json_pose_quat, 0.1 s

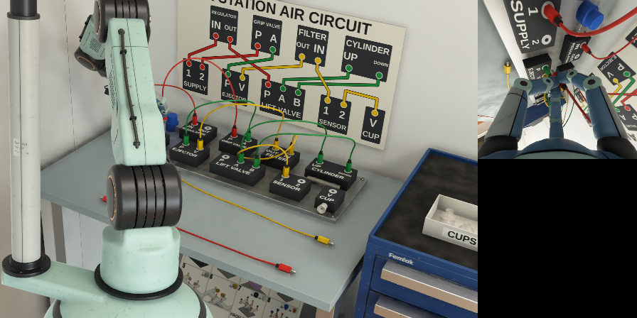R 547 213 124, 40 -54 -74, 62 -43 65, 1, tips 0 -4 141, 11 2 144, -11 2 144. Base. Camera -994 -445 934, 84 24 -49, 30 -95 6
{"arm": {"position": [0.547, 0.213, 0.124], "rotation": [0.352, 0.843, 0.401, 0.072], "gripper": 0.001, "thumb": [0.000, -0.004, 0.141], "index": [0.011, 0.002, 0.144], "middle": [-0.011, 0.002, 0.144]}, "base": [0.000, 0.000, 0.000]}

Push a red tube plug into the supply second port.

{"arm": {"position": [0.561, 0.231, 0.101], "rotation": [0.351, 0.856, 0.357, 0.125], "gripper": 0.013, "thumb": [0.000, 0.008, 0.133], "index": [-0.016, -0.008, 0.124], "middle": [0.016, -0.009, 0.124]}}
